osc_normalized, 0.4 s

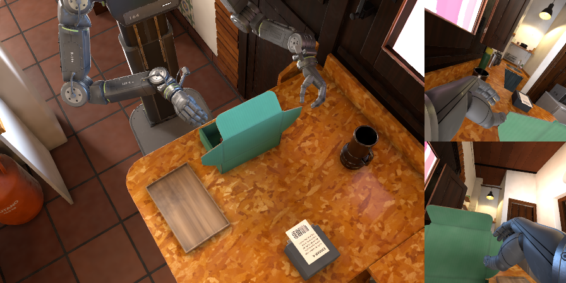R 511 2 201, 75 49 -45, 63 -29 72, 42, tips 13 18 104, 17 74 105, 3 72 105, -10 78 102, -23 71 92. L 618 319 200, 55 -75 -37, -80 -59 -1, 24, tips 13 -21 105, 18 -57 105, 3 -57 105, -10 -58 102, -23 -60 92. Base. Camera 1149 -221 1307, -43 17 -89, 44 90 -5

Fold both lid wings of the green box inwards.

[0.361, -0.329, -0.012, 0.480, 0.416, 0.028, 0.33, 0.000, 0.006, -0.001, 0.000, -0.057, 0.000, 0.000, -0.055, 0.001, 0.000, -0.086, 0.000, 0.001, -0.044, 0.001, 0.000, 0.000, 0.000, 0.000, 0.000, 0.000, 0.40, 0.000, 0.000, 0.000, 0.000, 0.000, 0.000, 0.000, 0.000, 0.000, 0.000, 0.000, 0.000, 0.000, 0.000, 0.000, 0.000, 0.000, 0.000]
